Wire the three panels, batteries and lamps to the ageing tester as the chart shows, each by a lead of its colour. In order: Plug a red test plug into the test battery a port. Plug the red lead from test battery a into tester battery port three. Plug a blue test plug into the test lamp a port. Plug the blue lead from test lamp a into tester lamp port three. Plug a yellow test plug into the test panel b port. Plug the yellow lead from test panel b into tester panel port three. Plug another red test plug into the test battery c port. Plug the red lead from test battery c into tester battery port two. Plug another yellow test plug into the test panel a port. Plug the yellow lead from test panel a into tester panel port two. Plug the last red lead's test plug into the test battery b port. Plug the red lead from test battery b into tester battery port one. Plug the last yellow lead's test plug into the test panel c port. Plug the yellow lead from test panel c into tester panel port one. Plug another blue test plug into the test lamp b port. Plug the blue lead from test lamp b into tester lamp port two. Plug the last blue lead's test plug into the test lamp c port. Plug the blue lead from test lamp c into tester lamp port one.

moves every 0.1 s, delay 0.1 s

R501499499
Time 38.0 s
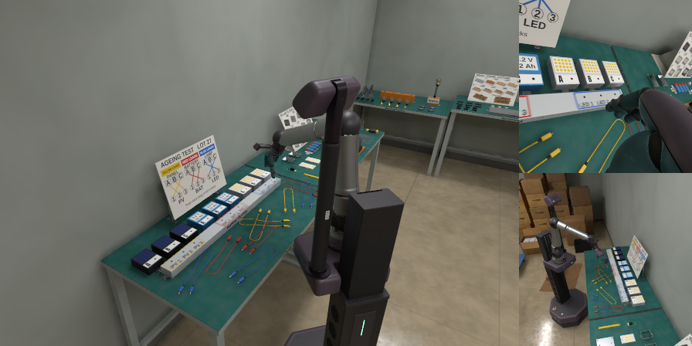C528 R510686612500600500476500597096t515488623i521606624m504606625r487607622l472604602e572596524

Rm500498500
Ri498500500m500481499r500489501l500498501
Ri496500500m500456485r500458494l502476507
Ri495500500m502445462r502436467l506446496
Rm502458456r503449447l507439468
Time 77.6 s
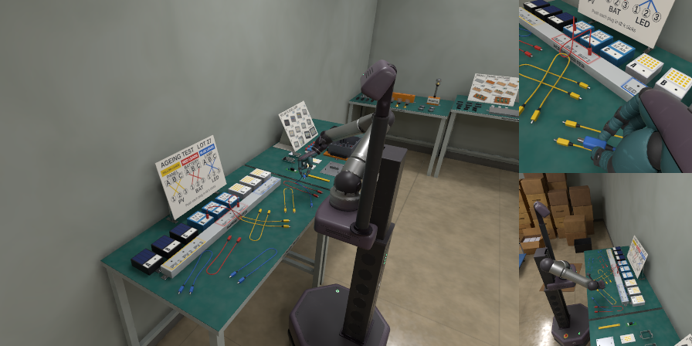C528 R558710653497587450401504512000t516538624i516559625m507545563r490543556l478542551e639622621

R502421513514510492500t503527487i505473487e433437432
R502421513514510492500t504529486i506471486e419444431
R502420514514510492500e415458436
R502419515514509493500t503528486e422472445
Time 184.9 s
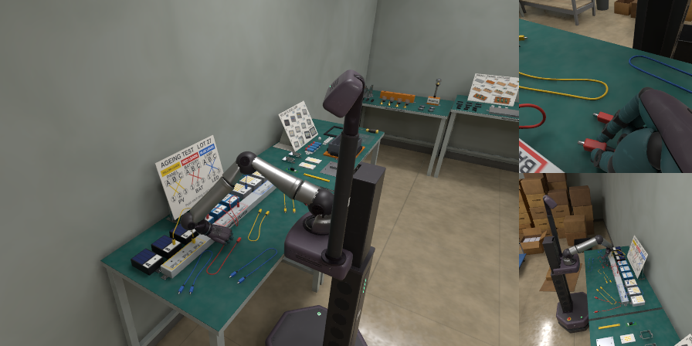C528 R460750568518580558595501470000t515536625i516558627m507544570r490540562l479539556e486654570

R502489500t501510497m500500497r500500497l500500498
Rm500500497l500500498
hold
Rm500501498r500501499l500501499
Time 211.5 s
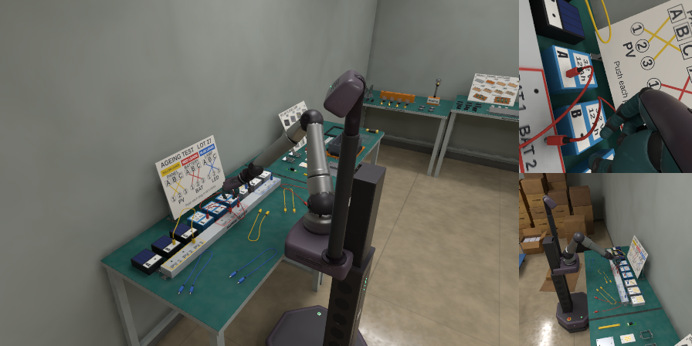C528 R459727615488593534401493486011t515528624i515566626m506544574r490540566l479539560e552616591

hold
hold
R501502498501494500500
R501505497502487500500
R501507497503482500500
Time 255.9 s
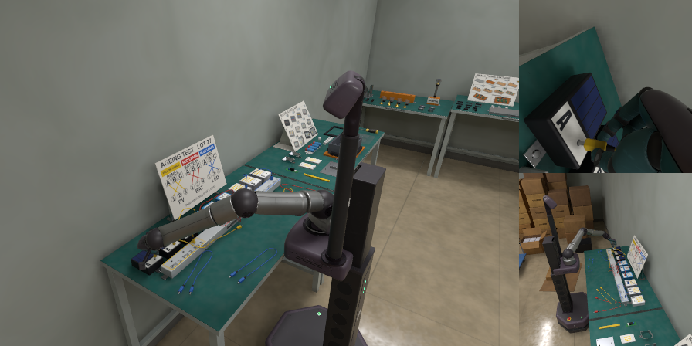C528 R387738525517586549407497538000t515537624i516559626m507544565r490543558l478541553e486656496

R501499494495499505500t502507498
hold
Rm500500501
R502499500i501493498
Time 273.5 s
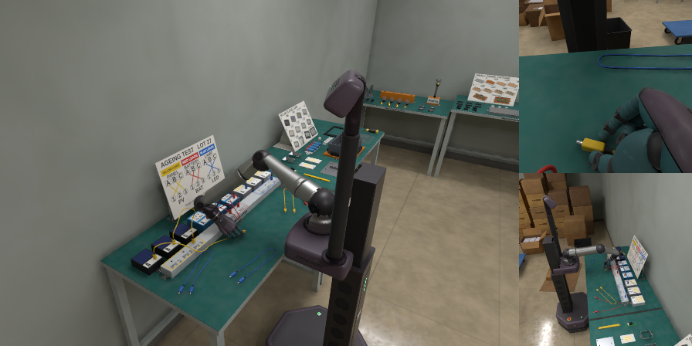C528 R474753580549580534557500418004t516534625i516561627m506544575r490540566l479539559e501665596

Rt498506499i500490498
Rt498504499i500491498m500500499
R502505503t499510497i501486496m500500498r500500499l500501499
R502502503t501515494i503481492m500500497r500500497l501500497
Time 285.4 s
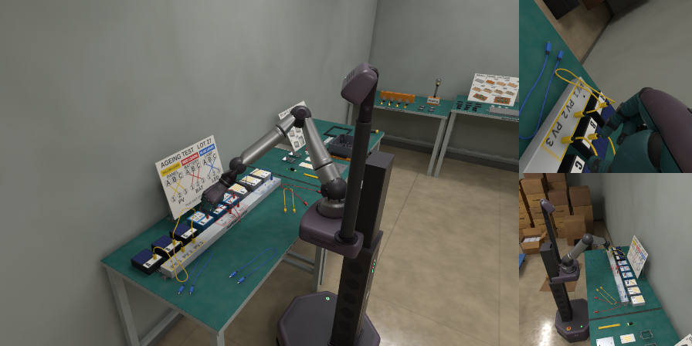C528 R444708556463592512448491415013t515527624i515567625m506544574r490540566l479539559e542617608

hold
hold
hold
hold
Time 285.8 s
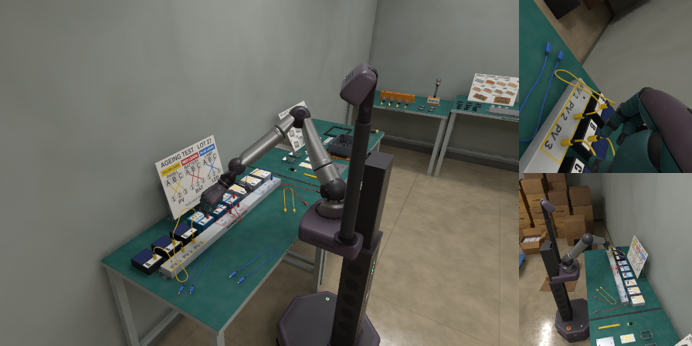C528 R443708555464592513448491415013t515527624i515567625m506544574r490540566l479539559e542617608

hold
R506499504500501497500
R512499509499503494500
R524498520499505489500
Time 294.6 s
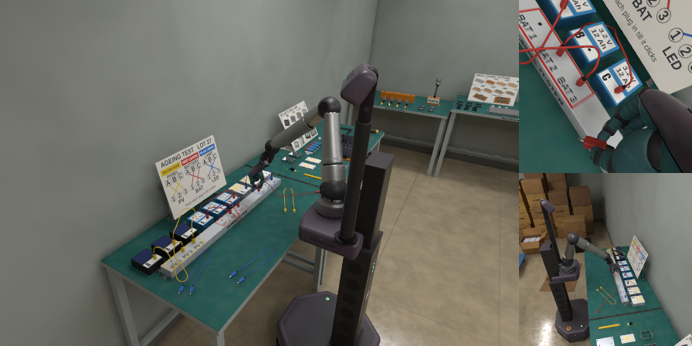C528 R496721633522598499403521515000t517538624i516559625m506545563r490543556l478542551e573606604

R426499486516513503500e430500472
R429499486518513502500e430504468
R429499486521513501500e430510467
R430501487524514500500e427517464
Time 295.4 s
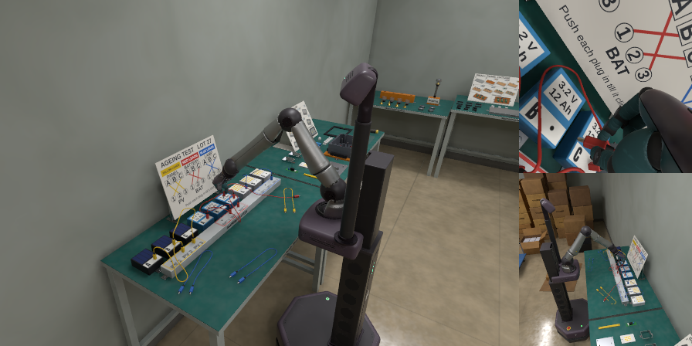C528 R451724623524591534414504551000t517538624i516559625m506545563r490543556l478542551e529612584

R493531500
R498524500503501500500t500513496i501487496
R501514500t500508498i501492498
R501506500t500506498i501493498
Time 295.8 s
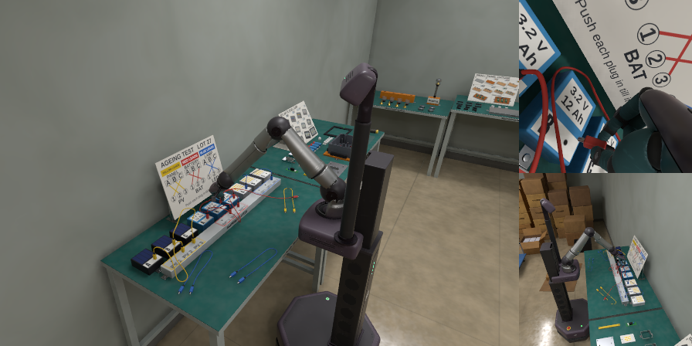C528 R447733623526588540415501553000t517538624i516560625m506545563r490543556l478542551e518620580

Rm500499501
Rr500500501l501499501
Rt500507498
hold
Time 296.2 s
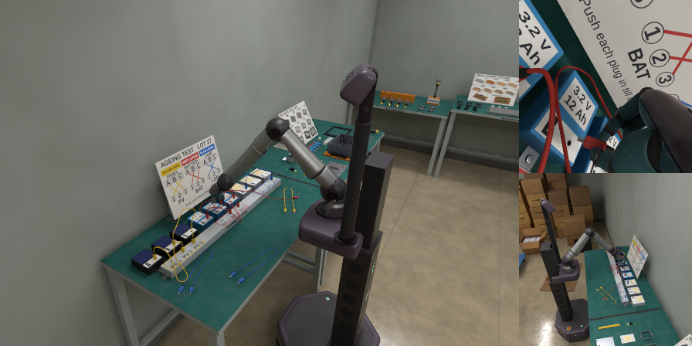C528 R447735623526588541416500554000t517537624i516560626m506545563r490543556l478542551e517621579

hold
hold
R502499502
hold
hold
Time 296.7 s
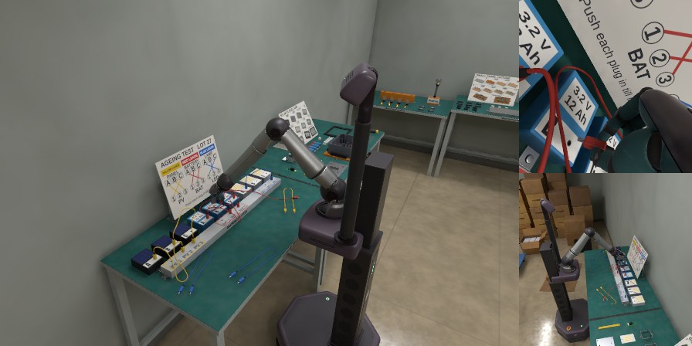C528 R447735623526588541416500553000t517537624i516560626m506544564r490543557l479541552e517621579

hold
hold
R502504496505500496500
R502509494509500493500
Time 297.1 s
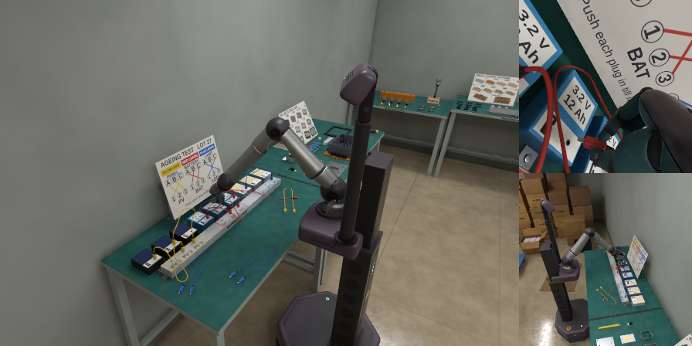C528 R447734623526588541416500554000t517537624i516560626m506544564r490543557l479541552e517621579

R502511495509500493500
R502509499506500496500
R503507504i501494498m500500501r500500501l500500501
R502506504
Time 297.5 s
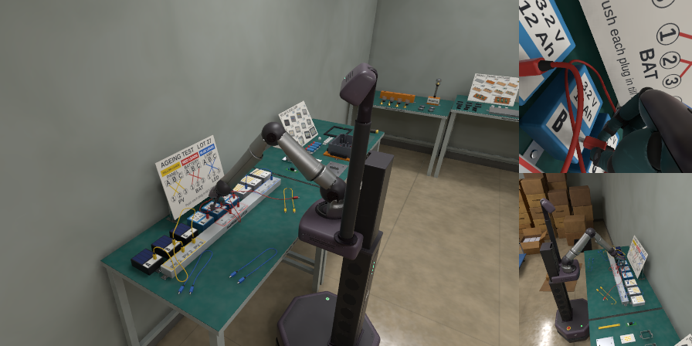C528 R448737622531582548416500554000t517537624i516560626m506544564r490543557l479541552e513624576

R501504502498500502500
R500501498496500504500t500506498m500500501
R500499495494500506500
R499498493493500507500
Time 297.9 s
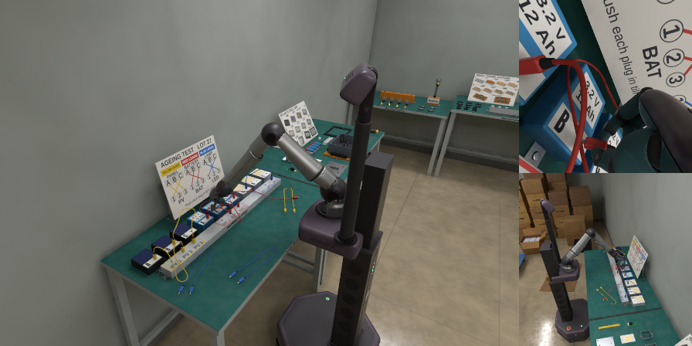C528 R448739623529583547416500554000t516537624i516560625m507544565r490543558l478541553e512625577

R499499493493500507500
R499499494493500506500t502508498i501492498
Rt502507498i501493498
Rt502506498
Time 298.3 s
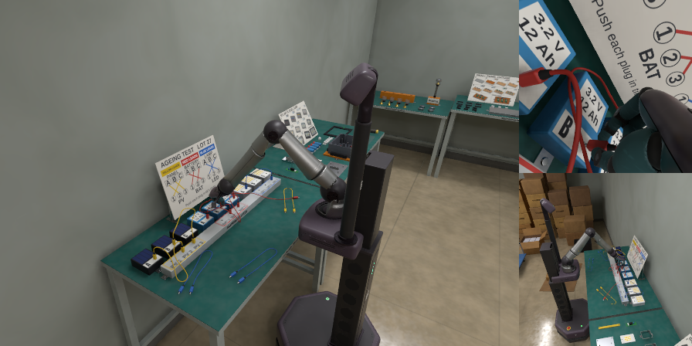C528 R447739620524589540416498554000t516538624i516560626m507544565r490543558l478541553e514623577

R501500499499500501500
hold
hold
hold
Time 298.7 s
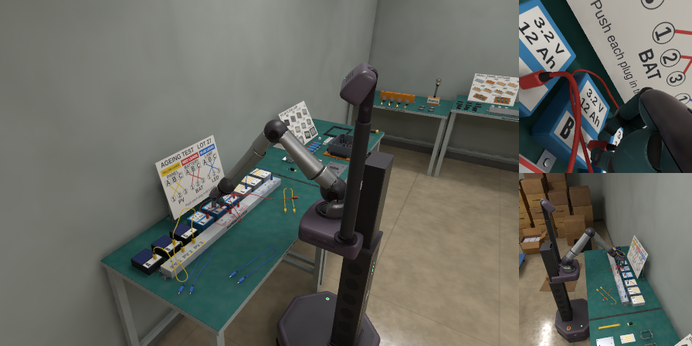C528 R447739620523589539416498554000t516537624i516560625m507544565r490543558l478541553e515622578

Rt502511497i501490497
R501501501t502515495i502486495r500500499l500500499
Ri502485495m500500499
Rt502516494i503484494m500501498r500500498
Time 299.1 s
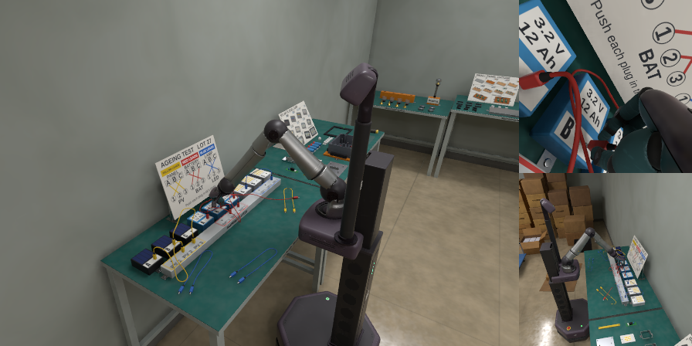C528 R447739620523589539416498554000t516538624i516560625m507544565r490542558l478541552e515622578

R502502501t503519493i504481493l500500499
R502505500t503522491i504478491
R503507500t504525489i504475489r500501499
R504509500t504527487i504472487
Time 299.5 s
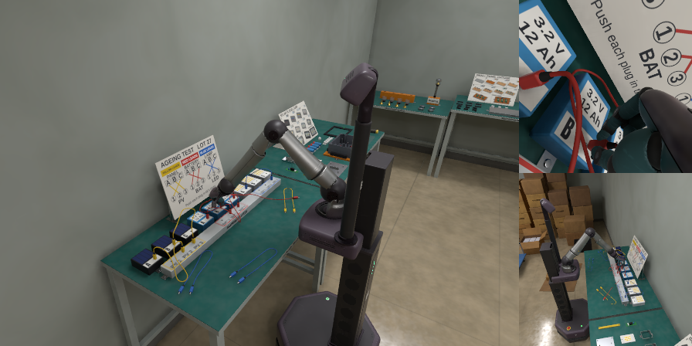C528 R447739620522589539416498554000t516539624i517560625m507545563r490542556l478541551e514623578

R505510500t505530485i506469485
R505511500
R505512500
R505512501t505528486
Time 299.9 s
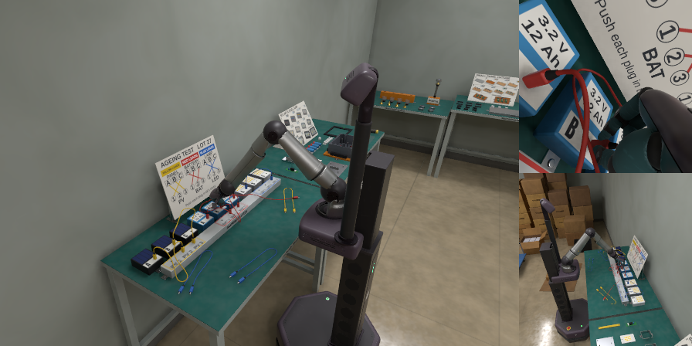C528 R447741620522589539416497554000t516540624i516560625m507545563r490543556l478541551e514623577

hold
hold
R505508500t503528486i506468484
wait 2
R503503500
R501498500
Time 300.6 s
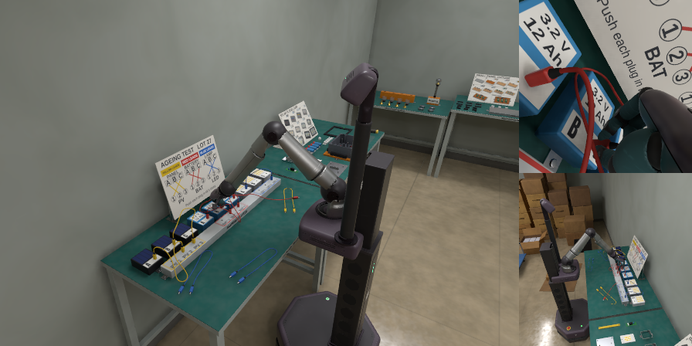C528 R447742620522589539416497554000t515540623i516560626m507545563r490543556l478541551e513624577

R500496500
Rt502522490i504475489
Rt500508497i501491497
Rt499499500i499501500
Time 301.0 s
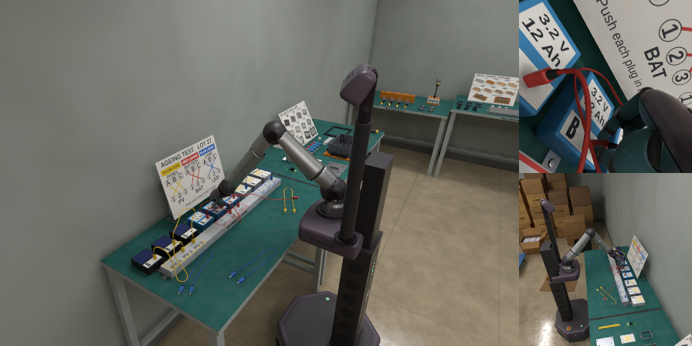C528 R447741620523589539416498554000t516540624i517560626m507545563r490543556l478541551e514624577

Rt499497500i499503500
Rt499496500i499505500
Rt500490500i500506499m500498503r500498503l500500501
R501499500i499504499m500499503l501498505
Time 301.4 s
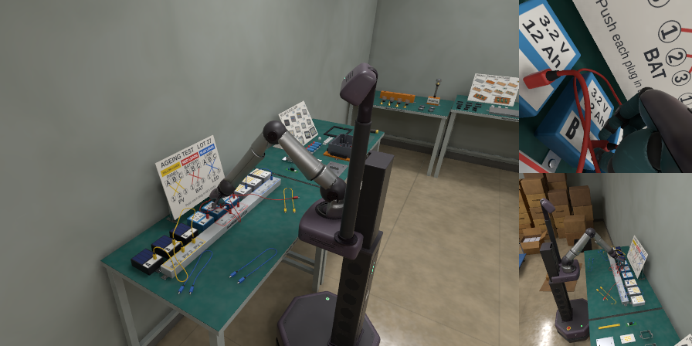C528 R447741620523589539416498554003t515536624i516564626m507545563r490543556l478541551e514623577

R499496497i499500500m500499507r500498507l501499504
R496492493m500500506r500500504
R492484487i500498500m500500502r500499503l501499503
R490476484m500500502r500500502
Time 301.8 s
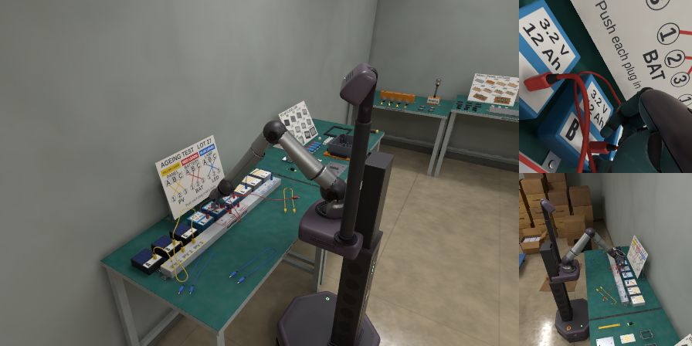C528 R447740619523589539416498554012t515528624i515567625m507544568r490541561l478540555e514623577

R490463484m500500502l500499503e515485498
R492453487499499501500r500500502l500500502
R499450494497494501500m499500502r500500502
R507456502494487500500m499500502
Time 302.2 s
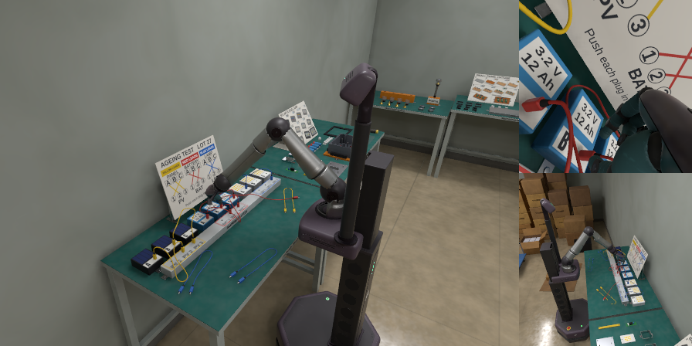C528 R443730613522590539415498553012t515528624i515566625m507543572r490541564l479539559e518619576

R516471509489478499500m500500502
R523484515486471498500
R528493518485468498500
R530496520486468497500
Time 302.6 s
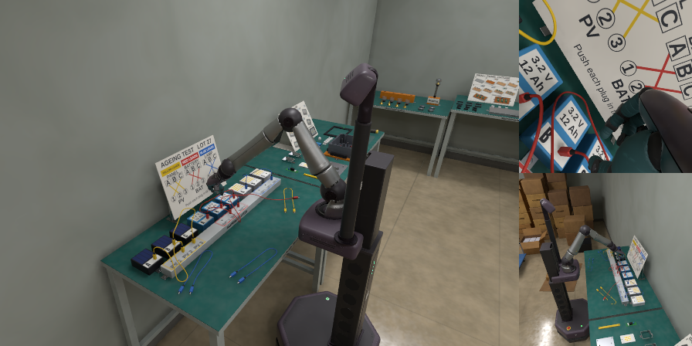C528 R446719615517593533407504535012t515528624i515566625m506543574r490541565l479539559e531610583

R531498521487469497500e556510569
R532498522488468495500e558522574
R534499523488466494500e561534577
R537498524489463493500
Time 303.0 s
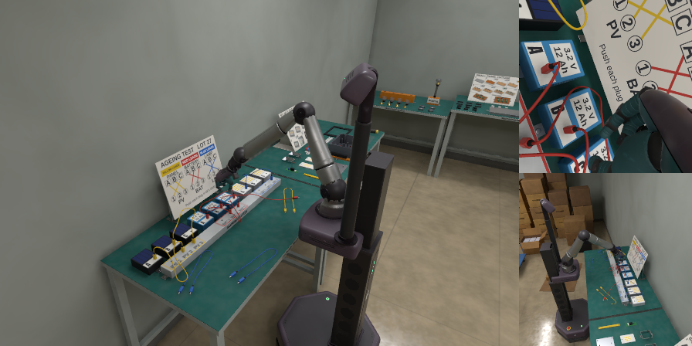C528 R454718621512596526401511504012t515528624i515566625m507543574r490541565l479539559e547612604

R540497525489460493500
R543497526490458493500
R545498526491457493500
R545499526492457494500
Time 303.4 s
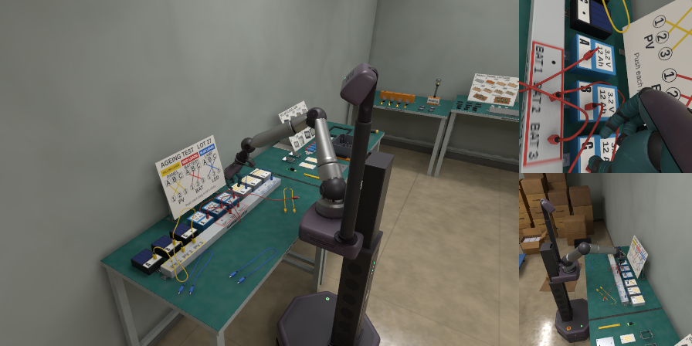C528 R467718630511597520412519457012t515528624i515566625m507543574r490541565l479539559e564626627

R545500526492457494500
R545501526491457494500
R546501525490457493500e501537519
R545501524489457492500
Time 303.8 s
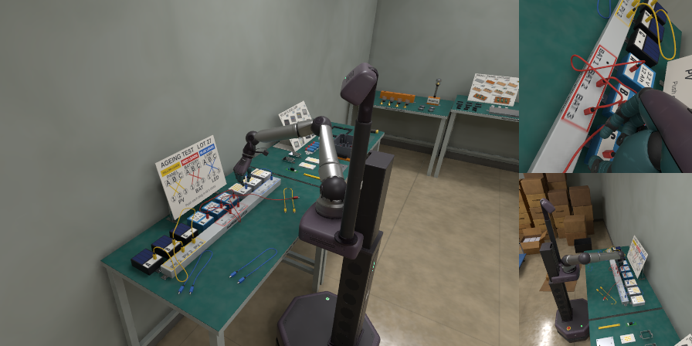C528 R481718640509598517444519419012t515528624i515566625m507543574r490541565l479539559e572640637

R545501524489457490500
R544501524489456487500
R542503523490456484500
R538509520492457481500e460510500
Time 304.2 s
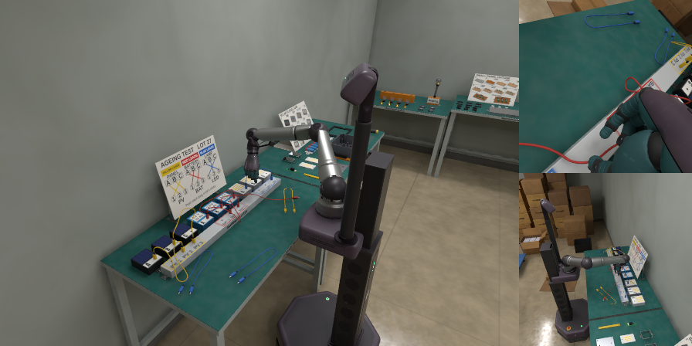C528 R493718647511599512484513402012t515528624i515566625m507543574r490541565l479539559e569649641

R532519516494460480500e455501494
R524530510496467482500e454498491
R515539506498477487500e463503493
R508540503500487492500
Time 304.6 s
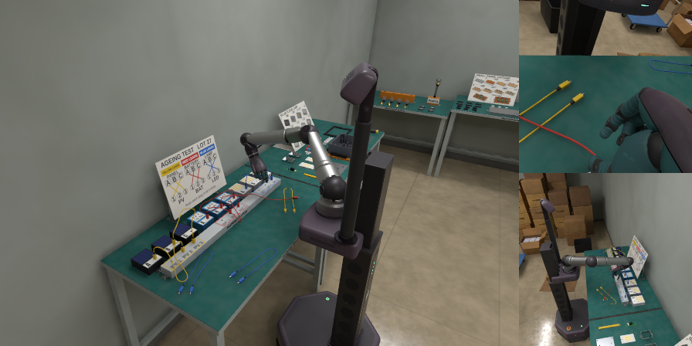C528 R506723655526596513537502407012t515528624i515566625m507543574r490541565l479539559e557650639

R504534501
R502523499
hold
hold
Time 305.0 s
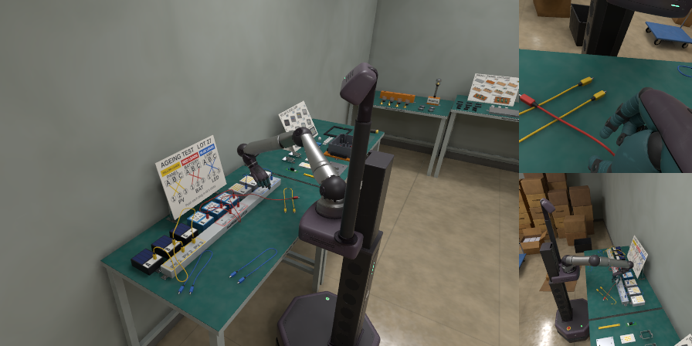C528 R508734656531594516547500412012t515528624i515566625m507543574r490541565l479539559e550654639

hold
hold
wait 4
R500492499
R501482499
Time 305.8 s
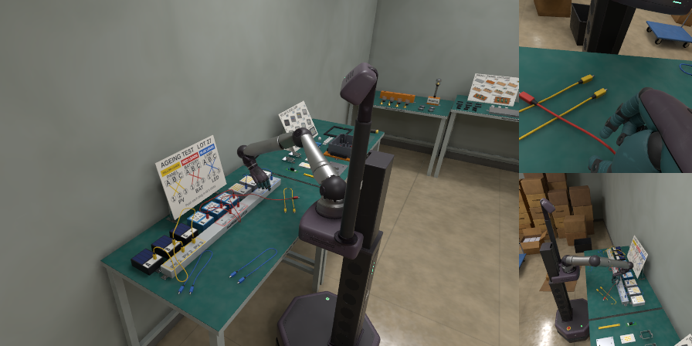C528 R508736656531594516547500412012t515528624i515566625m507543574r490541565l479539559e550654639

R502466499e501479492
R506456499501501499500e501470488
R517457499502504495500e503466486
R530468500504506491500e504468486
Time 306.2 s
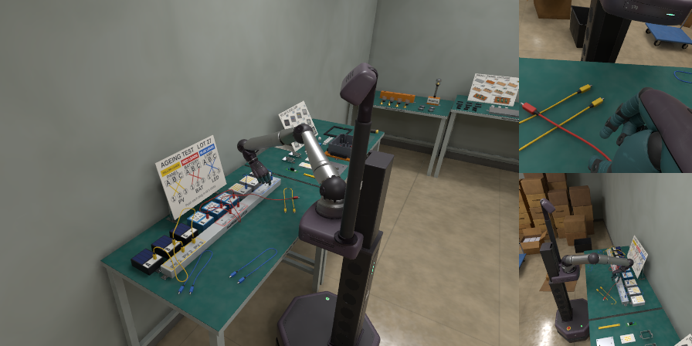C528 R509725656531594517547500412012t515528624i515566625m507543574r490541565l479539559e551648637

R547490501505509487500e510477491
R559511502506510485500
R559532502505511484500
R551546502504510485500
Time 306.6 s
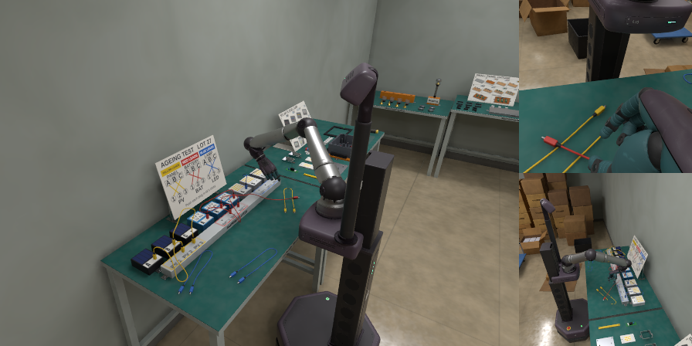C528 R521721657543588519539500408012t515528624i515566625m507543574r490541565l479539559e554639633

R534552501503507489500
R520551500
R509540499
R503528499501501499500
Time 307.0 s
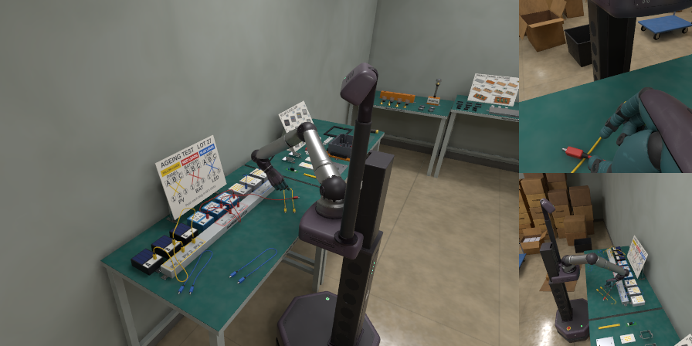C528 R535736659556581518531499405012t515528624i515566625m507543574r490541565l479539559e555646637

R501515498
R500507499
hold
hold
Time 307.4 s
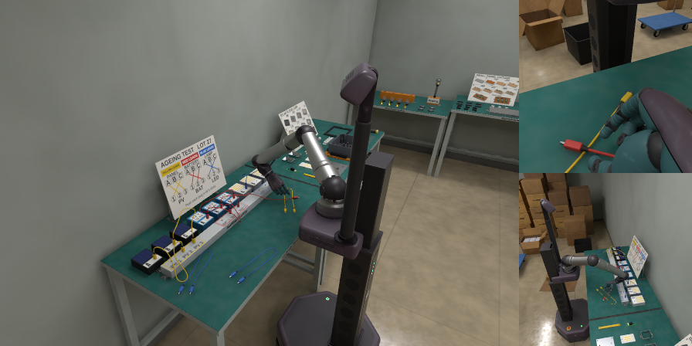C528 R536744659557580518530500405012t515528624i515566625m507543574r490541565l479539559e554651639

hold
R509505499500499500500t500503500i500497500
R518511499i500496499
R525516500i500498500
R526518500t500503499i501496499
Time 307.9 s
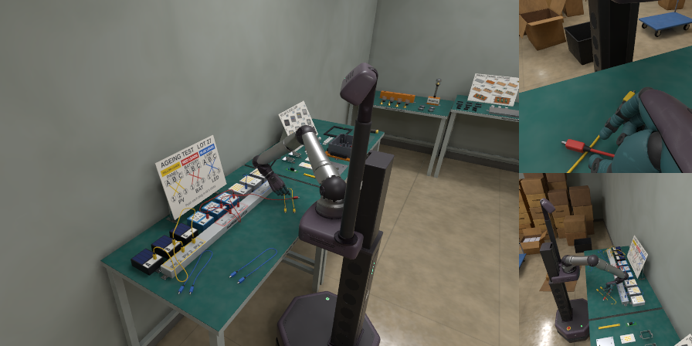C528 R538745659557580518530500405009t515530624i515564625m507543574r490541565l479539559e555651639

R522518501500499500500t500498500i500502500
R516516501t500504499i500496499m500500499
R510513501t501509498i501491498m500500497r500500497l500500498
R505509500t500502501i500499501m500500501r500500501l500500501
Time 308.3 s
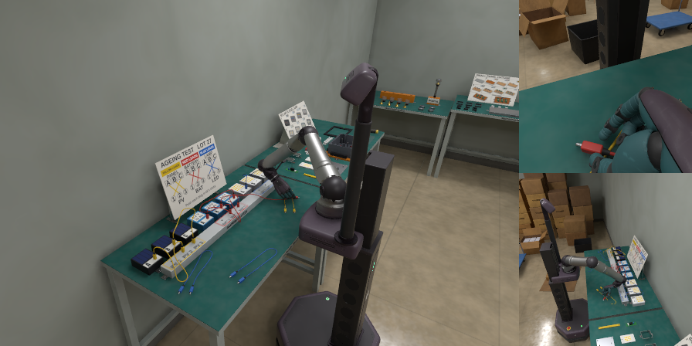C528 R546751660557580519531500405007t515531623i516562624m507543574r490541565l479539559e558653640

R502505499t499497502l500500501
R501503499t499501500i500500499m499500501r500500501l500500501e503504502
Rt500510497i501490497m500500497r500500497l501501498
Rt500515495i502485495
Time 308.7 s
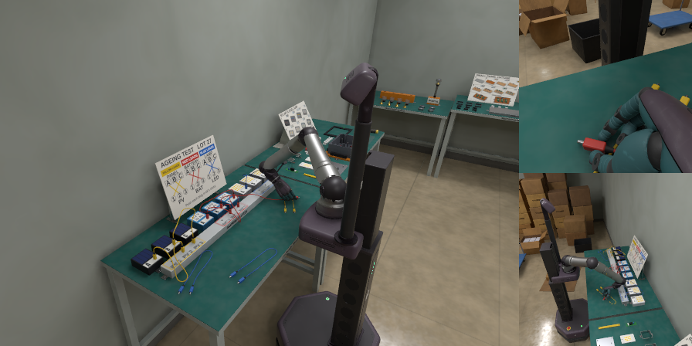C528 R547754660557580519531500405003t516534624i516560625m506543574r490541566l478539560e558654641

Ri502488496m500500497r500500497l501501497
Rm500500497r500500497
Rm500500497l500500498
Rm500500497r500500497l500500498
R501497499m500500497l500500498
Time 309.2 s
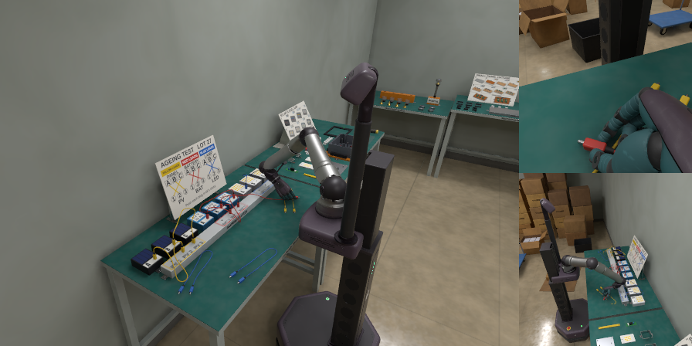C528 R547754660557580519531500405000t517535624i516557624m507543569r491541561l479540556e559654641

R501493499m500500497r499500497l500500498
R501487499
R501481499m500500497r500501498l500501498
R501477499
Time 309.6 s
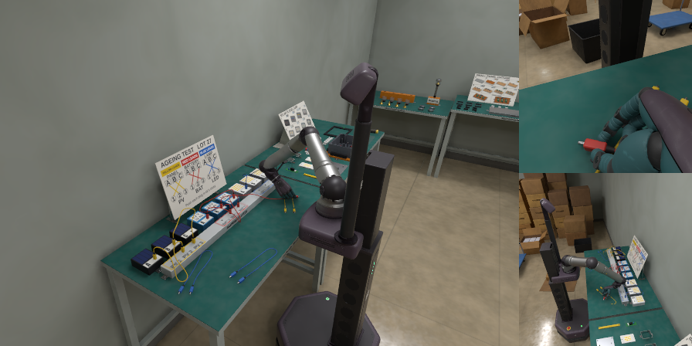C528 R547751660557580519531500405000t516535623i516557624m507544566r490540558l479540553e559653641

R501476499
R500481499i502488496m500501499r499501499l500501499
hold
hold
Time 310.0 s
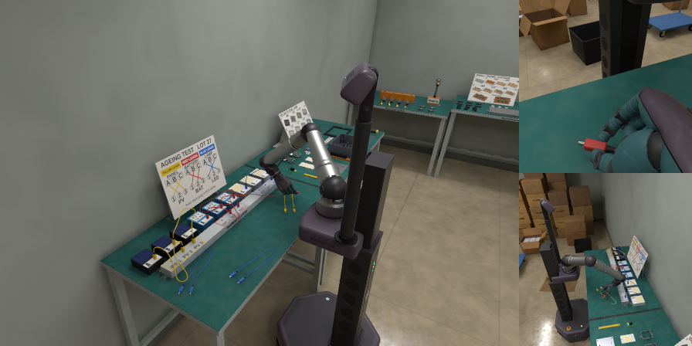C528 R547745660557580519531500405000t516536623i516558624m507544563r490542557l478542552e560648639

Rt501512496r500501499l500500499
hold
hold
R500491499500501501500
R497481497500502502500
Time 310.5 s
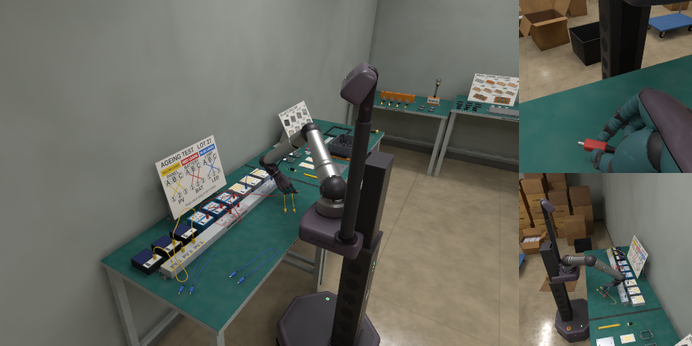C528 R547744660557580519531500405000t516536623i516558624m507545563r490543556l478542551e561648639

R488463492499507506500
R477450486498512510500
R463444478498517515500e517469485
R451447470498520517500
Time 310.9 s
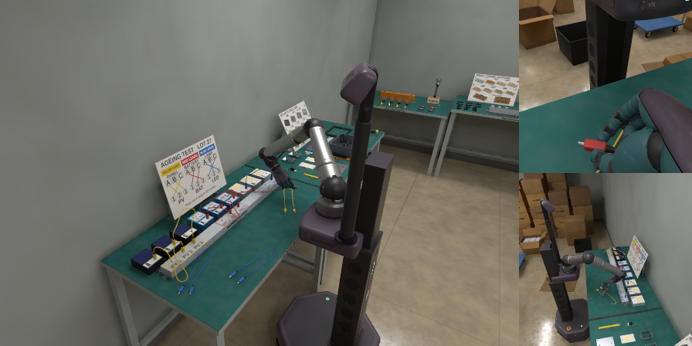C528 R543735658554583514525500403000t516536623i516558624m507545563r490543556l478542551e563641636

R443461464499521519500
R438476461499522519500t502512496
R436489460500522519500
R435495459501522520500
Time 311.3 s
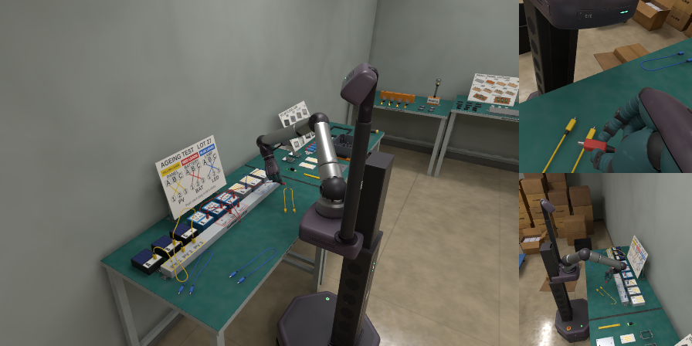C528 R526721646538593502503501400000t516536623i516558624m507545563r490543556l478542551e567633632

R435497459503522520500
R435498458505523520500
R435499458506523519500
R435499458506523519500
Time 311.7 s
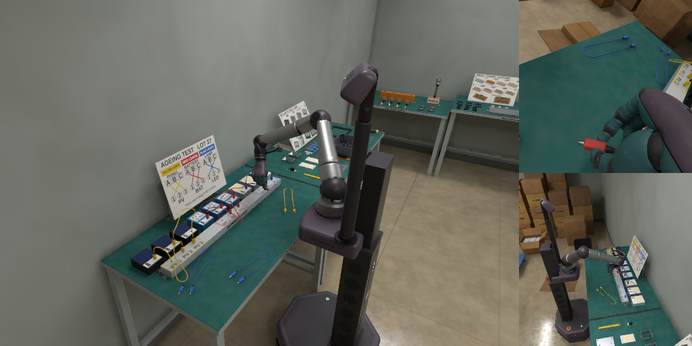C528 R502720630514599497475501403000t516536623i516557624m507545563r490543556l478542551e569628629

R434499458508522518500
R434499458509522518500
R434500457510522518500
R434500457511522517500
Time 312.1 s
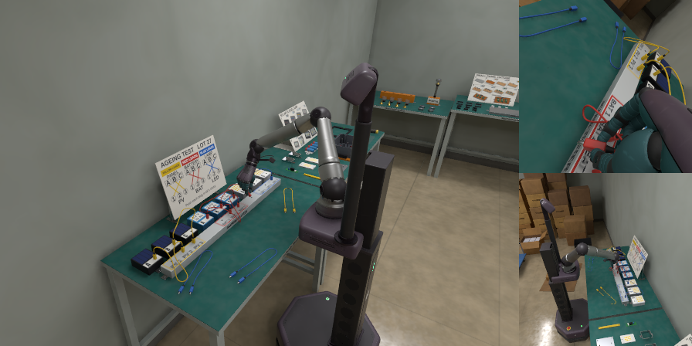C528 R483720617497600503455501411000t516536624i516557624m507545563r490543556l478542551e567624625

R435500457512522516500
R437501458513522515500
R446508463513521514500
R457515470512519513500
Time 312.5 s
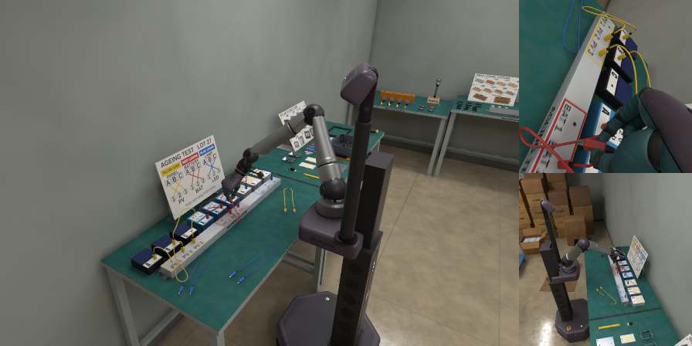C528 R459721602481596520432501427000t517535624i516557624m507545563r490543556l478542551e558618617

R472526481510514510500
R485533489
R494533496
R499526498
